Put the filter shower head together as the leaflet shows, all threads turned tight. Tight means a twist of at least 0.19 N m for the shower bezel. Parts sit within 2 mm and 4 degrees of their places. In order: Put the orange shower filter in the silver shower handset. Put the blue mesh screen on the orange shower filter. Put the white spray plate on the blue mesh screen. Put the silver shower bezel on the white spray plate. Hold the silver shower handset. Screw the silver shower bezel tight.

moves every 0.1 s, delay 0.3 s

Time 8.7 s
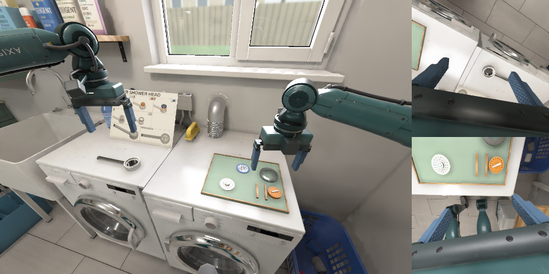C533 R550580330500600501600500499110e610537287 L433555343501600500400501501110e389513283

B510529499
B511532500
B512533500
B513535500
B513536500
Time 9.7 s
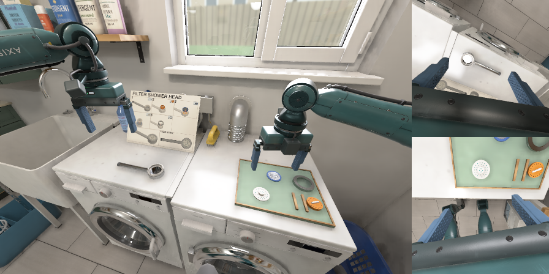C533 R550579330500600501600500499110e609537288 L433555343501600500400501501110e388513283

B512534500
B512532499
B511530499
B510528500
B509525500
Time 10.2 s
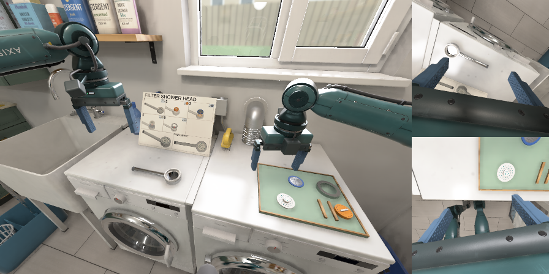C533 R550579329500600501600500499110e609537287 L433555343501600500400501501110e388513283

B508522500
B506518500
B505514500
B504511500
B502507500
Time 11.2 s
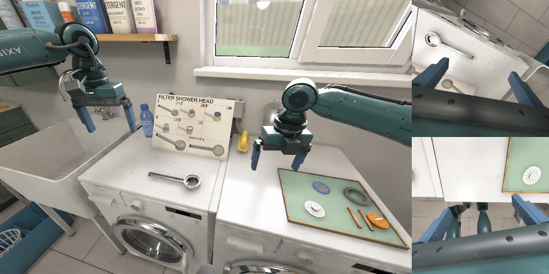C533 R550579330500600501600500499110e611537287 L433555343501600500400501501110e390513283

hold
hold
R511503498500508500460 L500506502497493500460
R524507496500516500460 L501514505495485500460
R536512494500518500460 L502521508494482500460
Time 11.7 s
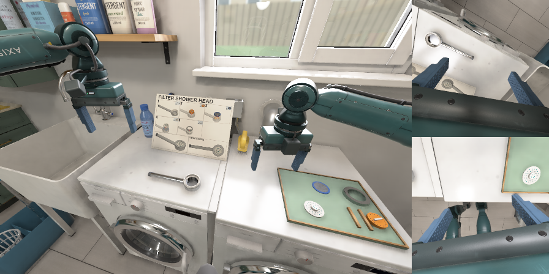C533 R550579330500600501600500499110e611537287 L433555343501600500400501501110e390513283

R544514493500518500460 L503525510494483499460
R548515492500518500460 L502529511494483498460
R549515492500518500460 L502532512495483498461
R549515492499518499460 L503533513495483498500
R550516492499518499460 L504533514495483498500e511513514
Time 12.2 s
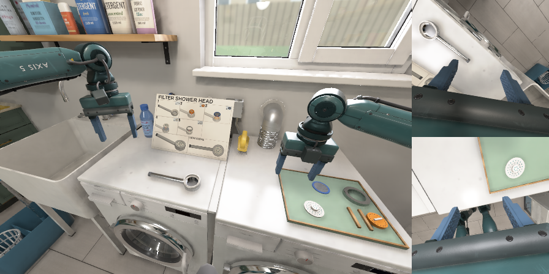C533 R570586326500600501594501467070e623541272 L434567348504599489404501471070e394517289

R550516492500518500466 L503533515495483497500e511513513
R550515491500518500500 L503532514495483497500
R550515492500518499500 L503533514496482496500
R550515492500518499500 L504533514496482496500
R549515492500518500500 L504533514496483496500
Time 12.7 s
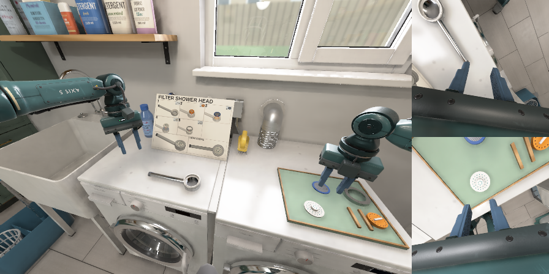C533 R597594321500600500577500436025e631544254 L435585355513597481419500441040e400525297

R549515491500518500500 L504532514497483496500
R549516492500518499500 L504530512497483495500
R547517492500518499500 L503528509497483495500
R539520493500518500500 L502524506497483495500
R529522495500518500500 L503519505498483495500
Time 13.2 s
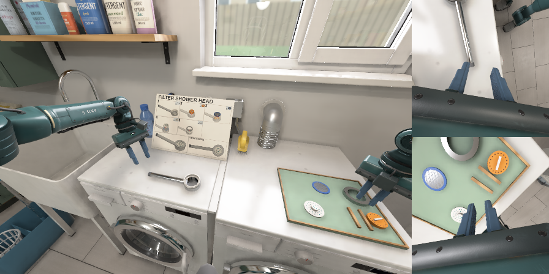C533 R625603317500600500550500414018e633545242 L438603363528594481444500417040e405538302

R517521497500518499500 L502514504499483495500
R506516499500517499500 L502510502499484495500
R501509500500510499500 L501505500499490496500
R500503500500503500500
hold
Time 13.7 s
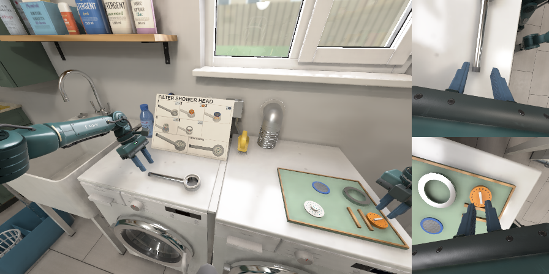C533 R639614314500600500518500402018e633546241 L439613366542590488473500404040e402545301

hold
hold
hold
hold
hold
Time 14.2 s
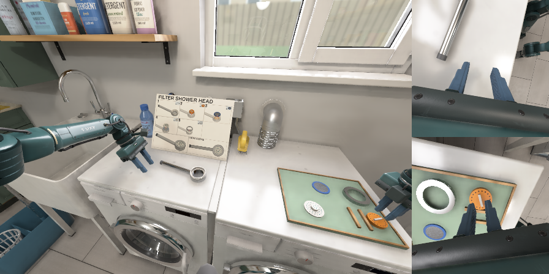C533 R639615314500600500515500401018e633546241 L439614365544589489476500403040e401545300

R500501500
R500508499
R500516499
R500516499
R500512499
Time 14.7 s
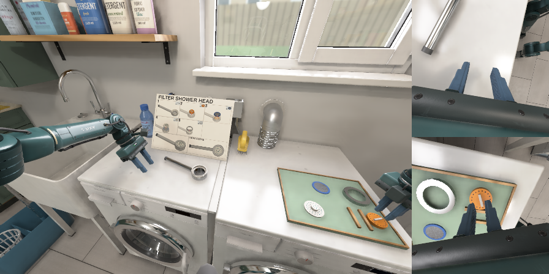C533 R639617314500600500515500401018e633546241 L439614365544589489475500403040e401545300

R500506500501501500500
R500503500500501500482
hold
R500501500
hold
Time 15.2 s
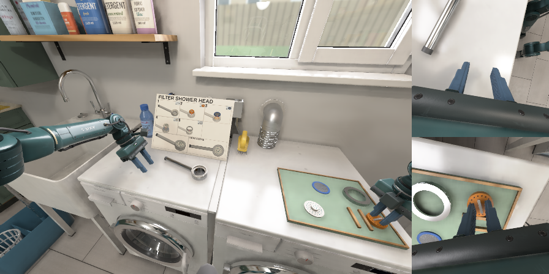C533 R639622314500600500514500401015e633547242 L439613365544589489475500403040e401545300

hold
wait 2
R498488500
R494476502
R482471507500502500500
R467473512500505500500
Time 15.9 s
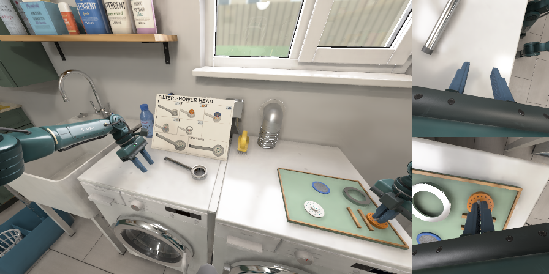C533 R639622314500600499514499401004e633546241 L439614365544589489475500403040e401545300

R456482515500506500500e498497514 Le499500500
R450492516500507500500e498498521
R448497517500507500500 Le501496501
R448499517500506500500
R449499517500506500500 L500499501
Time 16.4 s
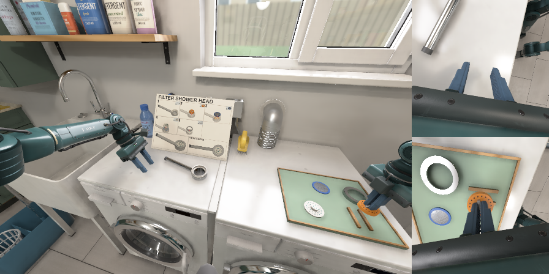C533 R623609320500600500507500400004e633546247 L439614365544589489475500403040e401546300

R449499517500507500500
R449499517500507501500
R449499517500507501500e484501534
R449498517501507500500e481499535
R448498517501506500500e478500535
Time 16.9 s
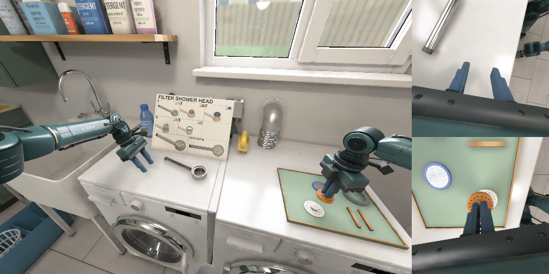C533 R594608329500600500494500400004e627547264 L439614366544589489475500403040e402544301

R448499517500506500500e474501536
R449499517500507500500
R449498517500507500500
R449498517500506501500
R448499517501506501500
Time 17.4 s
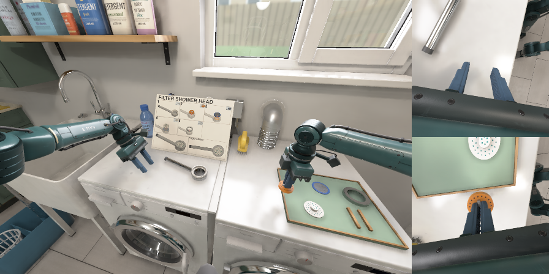C533 R565608339501600500481500402004e613548285 L439614366544589489475500403040e402545301

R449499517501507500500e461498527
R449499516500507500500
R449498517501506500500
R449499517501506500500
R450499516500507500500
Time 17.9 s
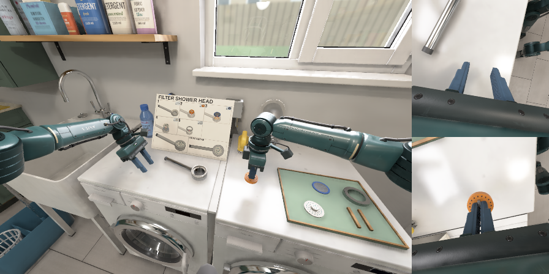C533 R537606348500600500469500405004e591548301 L439613366544589489475500403040e402544301

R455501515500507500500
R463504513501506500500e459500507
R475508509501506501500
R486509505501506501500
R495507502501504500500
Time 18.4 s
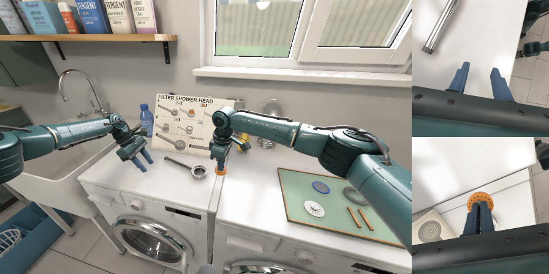C533 R510606357500600499457499410004e565549309 L439613366544589489475500403040e402544301

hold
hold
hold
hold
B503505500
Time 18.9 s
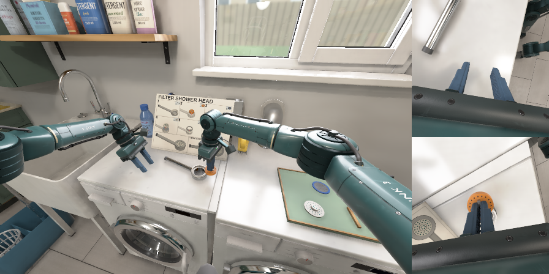C533 R504609359500600500451500413004e561550309 L439613366544589489475500403040e402544301

B508513500
B512521499
B514525499
B514524499
B511519500
B506511500
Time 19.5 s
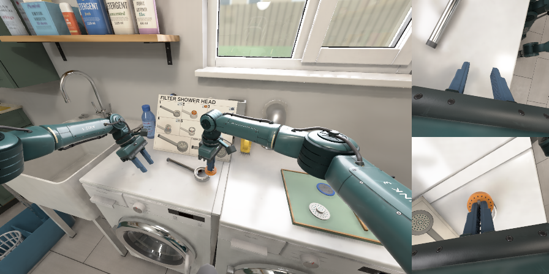C533 R504609359500600500451500413004e560550310 L439613365544589489475500403040e400544301

hold
hold
hold
hold
hold
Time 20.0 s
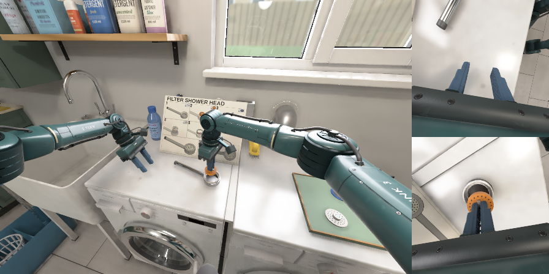C533 R505609359500600500451500413004e561550309 L439613366544589489475500403040e402544301

hold
hold
R501509501
R502518502
R502522501
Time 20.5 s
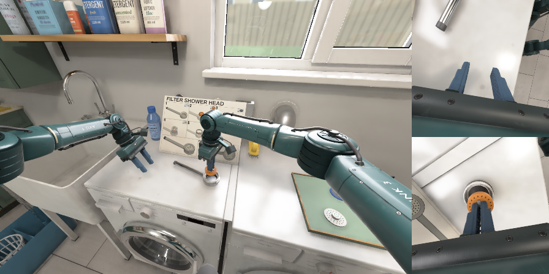C533 R504609359500600500451500413004e561550309 L439613366544589489475500403040e402544301

R501520501
R500517500
R500513500
R500510500
R500506500
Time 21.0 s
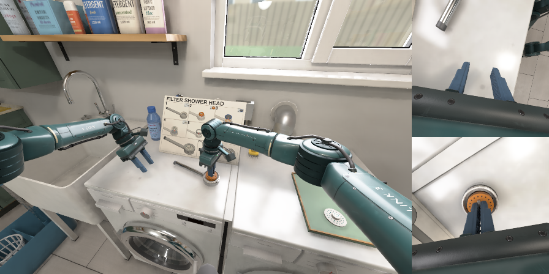C533 R505620360500600500451500413004e560556309 L439613366544589489475500403040e402544301

R500503500
R500501500500500500511
hold
hold
hold
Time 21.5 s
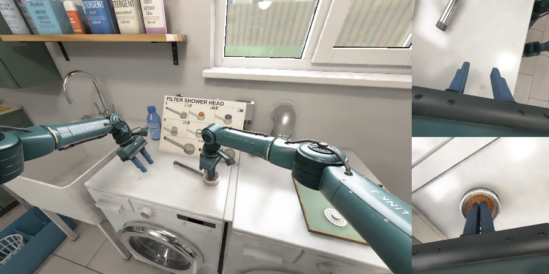C533 R505623360500600500451500413009e560557309 L439613366544589489475500403040e402544301

R501488499
R506477499500499500500
R520473498500497500500e524484500
R535476495500494500540e538485497
R546484493500493500540e544490494
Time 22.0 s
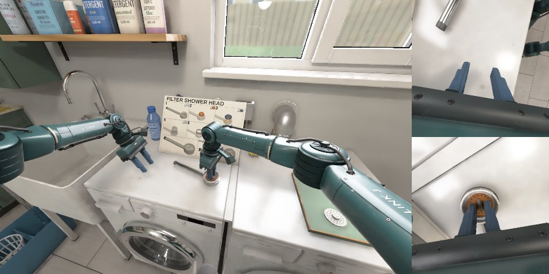C533 R506618359500600500451500413015e562555309 L439613366544589489475500403040e402544301

R550494493499493500540e545496489
R552499492499493500540e544498486
R552500492499493500536e542499483
R552500492500493500500e540498481
R552500492500493500500e538497479
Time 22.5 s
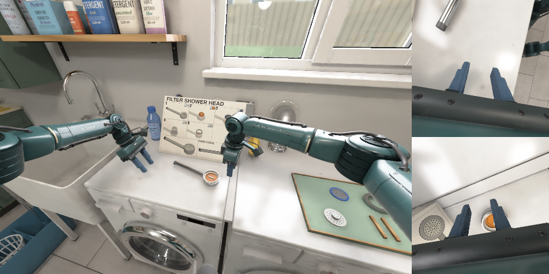C533 R531611356500600500463500407045e585550304 L439614366544589489475500403040e402544301

R552500492499493500500e535499477
R552500492499493500500e532498476
R552501492500493500500e529496477
R551500493500493500500
R552500492499493499500
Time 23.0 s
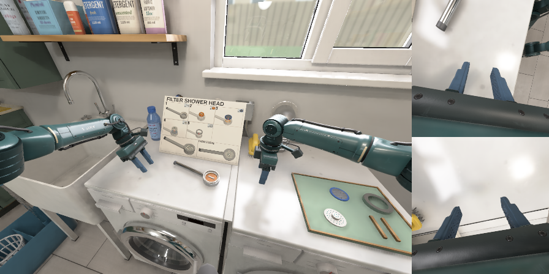C533 R560611351500600500476500403072e606550291 L439614366544589489475500403040e402545301

R552499492500493500500
R553500492500493500500
R553500492500493499500
R551500492500493499500
R552500493500493500500e512496481
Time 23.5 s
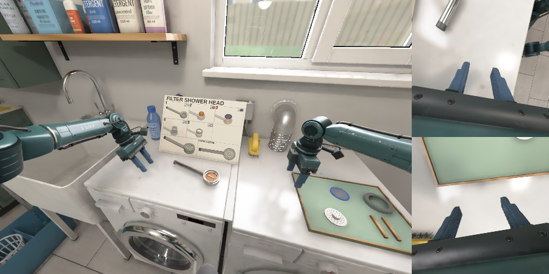C533 R592610346500600500491500400072e619548278 L439613366544589489475500403040e402544301

R552501493499493500500e509496484
R550502493500493500500e507499488
R544506493500493500500e506501488
R536510494500493499500e503502495
R522513496500493499500
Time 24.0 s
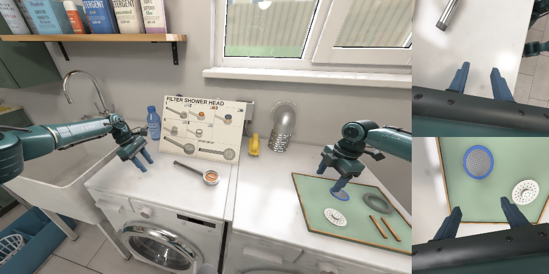C533 R617611342499600500503500400072e625548268 L439614366544589489475500403040e402544301

R510513499500493500500
R503509500
hold
hold
hold
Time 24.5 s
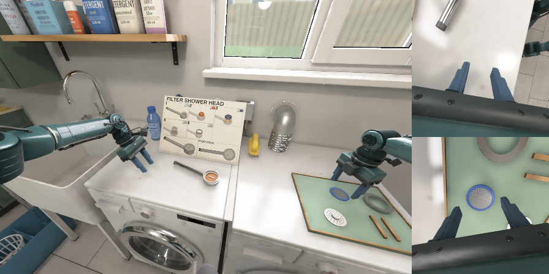C533 R628617341500600500515500401072e626549266 L439613366544589489475500403040e402544301

R500509499
R501518499
R501518499
R500513499
R500507500
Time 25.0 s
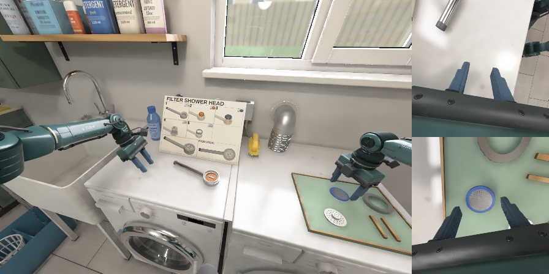C533 R628621340500600500514500401072e625550267 L439613366544589489475500403040e402544301

R500503500500500500484
R500501500
hold
hold
hold
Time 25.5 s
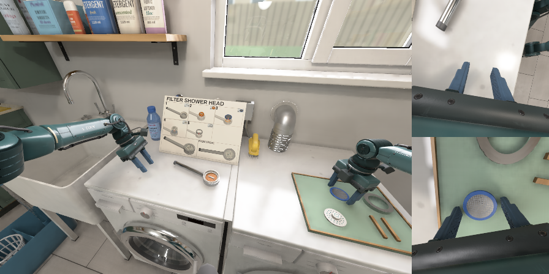C533 R628625340500600500514500401063e625552267 L439613366544589489475500403040e402544301

hold
R500500500500500500495
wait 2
R498489500
R494478501
R481473503
R465475506
R455484507
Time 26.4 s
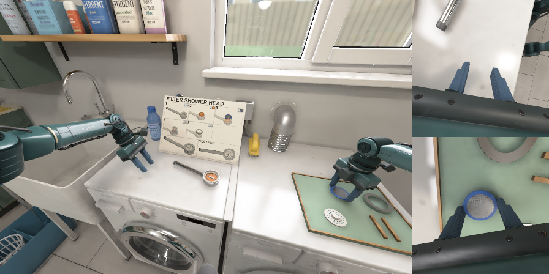C533 R627620340500600500515500401059e626550266 L439613366544589489475500403040e402544301

R450493508e493495513
R448498508
R448499508
R449499508
R448498508
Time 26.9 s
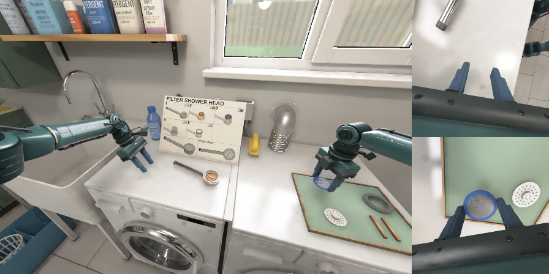C533 R603612344500600500514500401059e623548272 L439613366544589489475500403040e402544301

R448498508
R448499508e479501524
R449499508e477500524
R449498508e474499525
R449498508
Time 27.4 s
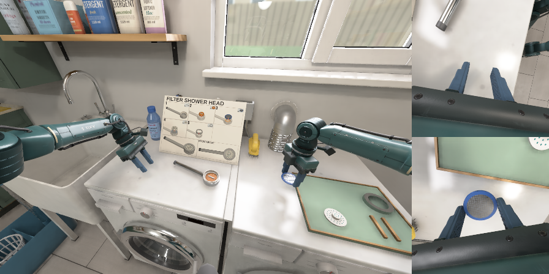C533 R574612349500600500514500401059e613549285 L439613366544589489475500403040e402544301

R449498508
R449499508
R448499508
R448499508e462499519
R449498507e459498518
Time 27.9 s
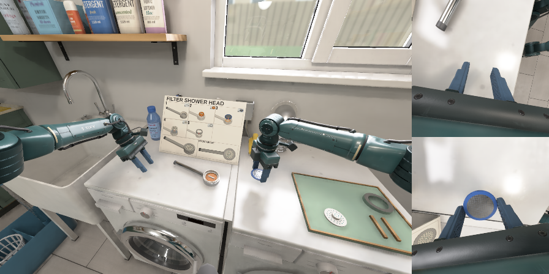C533 R546610353500600499514499401059e597550298 L439613366544589489475500403040e402544301

R449498508e457500515
R450500508e456501512
R456502507
R463503505
R475507503
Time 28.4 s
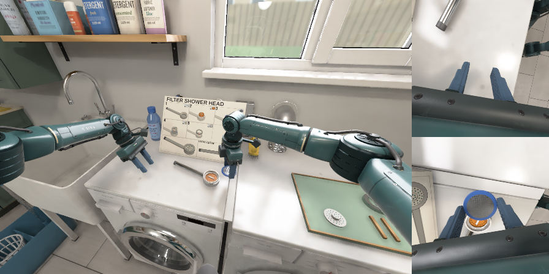C533 R517610358500600499514499401059e573550308 L439614366544589489475500403040e402544301

R487510502
R495507501
hold
hold
R500506501
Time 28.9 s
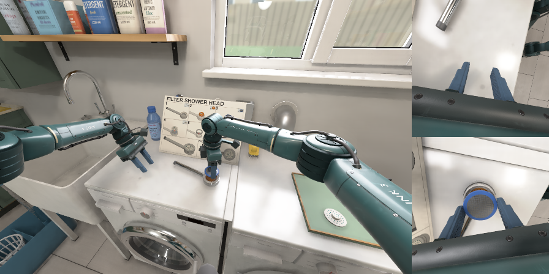C533 R505614359500600500514500401059e561552309 L439613366544589489475500403040e402544301

R500511501
R500512500
R500510500501500500500
R500507500
R501505500
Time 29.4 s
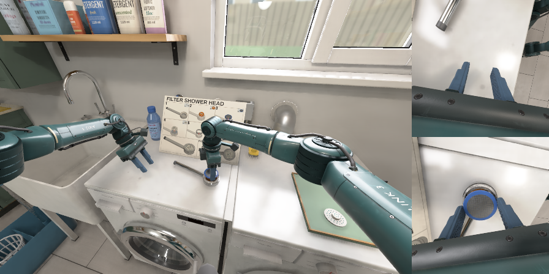C533 R505617360500600500514500401059e560555309 L439613366544589489475500403040e402544301

hold
R500501501500500500510
R500500500500500500507
hold
R500500500
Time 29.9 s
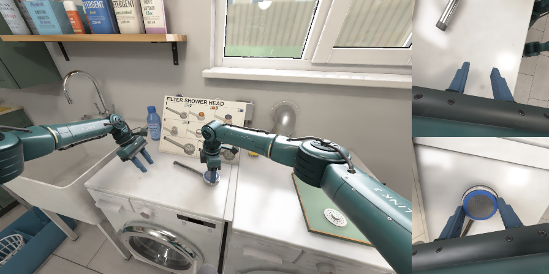C533 R505620360500600500514500401061e560556309 L439613366544589489475500403040e402544301

hold
hold
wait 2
R502489499
R506478498500499500500
R519475493500496500500e525484500
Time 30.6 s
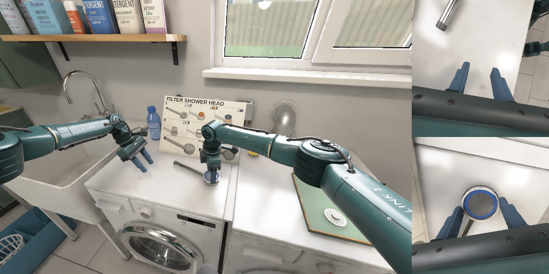C533 R505620360500600500514500401066e560556309 L439613366544589489475500403040e402544301

R533478487500494500468e541485496
R543487483499493500500e547491492
R547495481499492500500
R548499480499492500500
R549500480499493500500
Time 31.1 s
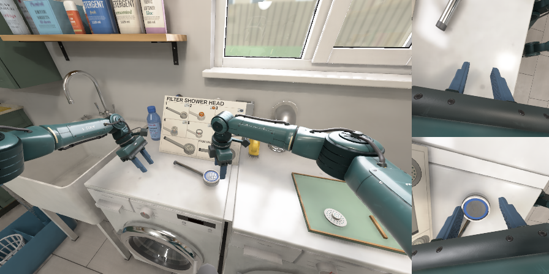C533 R521608353500600500524500403052e577549307 L439613366544589489475500403040e402544301

R549501480500493500500
R548501481500493500500e540497475
R548501480499493500500e537495473
R548501480499492500500
R548501481499492499500
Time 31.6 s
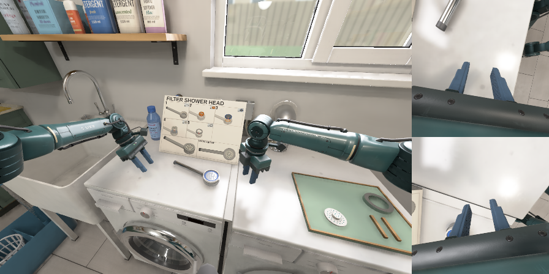C533 R545609344500600501536501407034e602549294 L439613366544589489475500403040e402544301

R548501481500493499500
R548501481500493500500
R548501481499493500500
R548500480499493500500
R547500480500493500500
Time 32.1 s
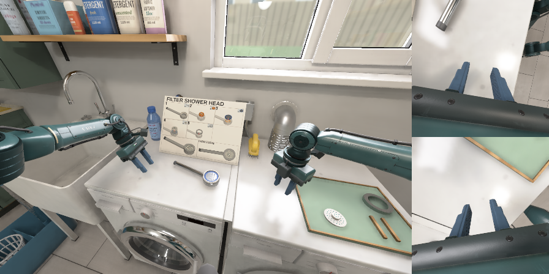C533 R572609333500600501549501413034e621548275 L439614366544589489475500403040e402544301

R547501481500493500500
R546503482499493499500
R540507483499493499500
R531510486500492500500
R519513491500492500500
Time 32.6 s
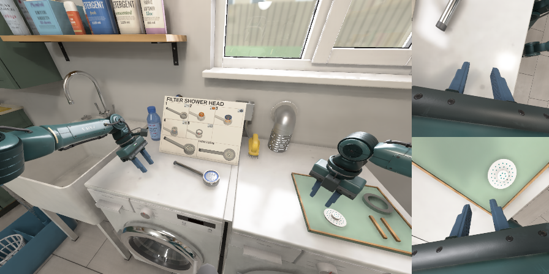C533 R598610322500600500561500421034e631547254 L439614366544589489475500403040e402544301

R508513495500494500500
R502508498500496500500
R501503500
hold
hold
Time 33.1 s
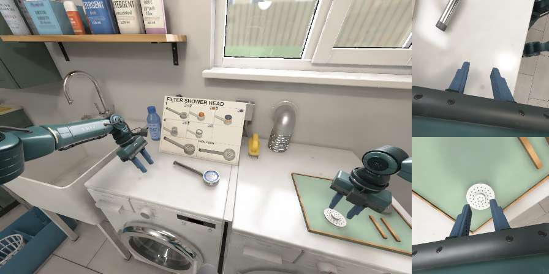C533 R607616317499600500570500429034e632547247 L439614366544589489475500403040e402544301

R499509500
R499517499
R499517499
R499512500
R500507500
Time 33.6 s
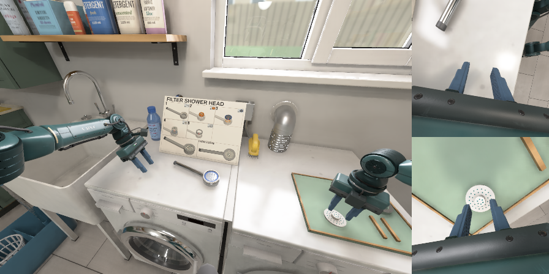C533 R607620317500600500570500429034e632548248 L439614366544589489475500403040e402544301

R501504500500501499482
hold
R500500500500500500500
hold
hold
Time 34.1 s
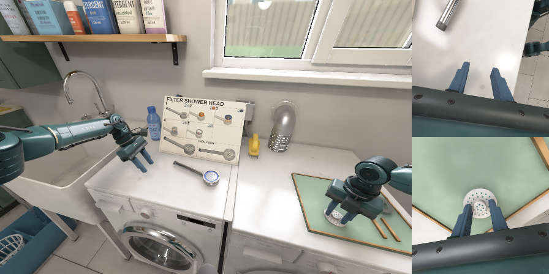C533 R607624317500600500570500428022e632548249 L439614366544589489475500403040e402544301

R500500500500500500493
R500500500500500500504
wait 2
R498489501
R494478502500499500500
R482474507500496500500
R469475513500493500500e496495520
R460484517499492500500
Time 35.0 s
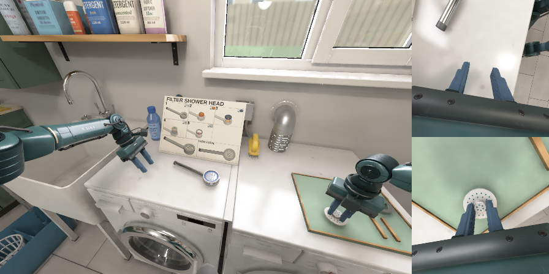C533 R606619317500600500570500429021e632548249 L439614366544589489475500403040e402544301

R455492519500492500500
R453497519500492500500
R453499519500492501500
R452499520500492501500
R452498520500492500500e475501538
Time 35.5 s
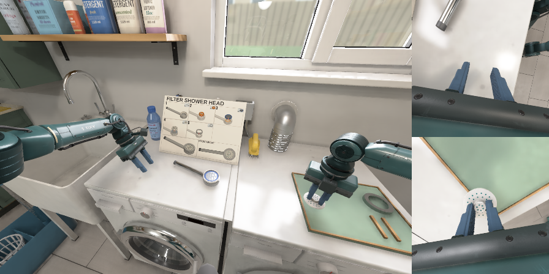C533 R584611326501600500580500440021e627547265 L439613366544589489475500403040e402544301

R453498520500492500500e472499537
R453498520501492500500e470500535
R453499519501492500500e467501533
R453498520500492501500e464502531
R453498520500492501500e463500528
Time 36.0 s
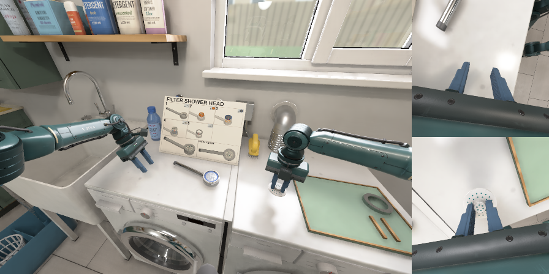C533 R558610338501600500588499453021e612548286 L439613366544589489475500403040e402544301

R453499519501492500500
R453498519501492500500
R453497520501492501500
R453499519500493500500
R455500519500493500500
